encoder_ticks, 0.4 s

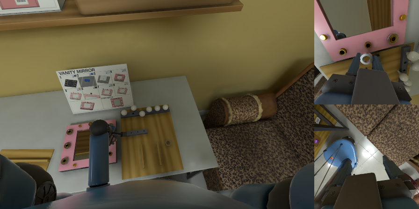R joints 99 -8 117 0 -109 -76, 31 -511 117, 0 0 -100, -40 -92 0, 94. L joints 10 -15 117 0 -94 69, 370 267 87, 14 3 -99, 97 -20 13, 37. Torso joints 772. Base. Camera 100 3 884, 54 3 -84, 5 -100 0
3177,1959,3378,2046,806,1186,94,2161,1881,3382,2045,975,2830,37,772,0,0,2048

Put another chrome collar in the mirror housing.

3177,1960,3377,2046,806,1186,94,2217,1895,3342,2049,1008,2774,28,772,0,0,2048
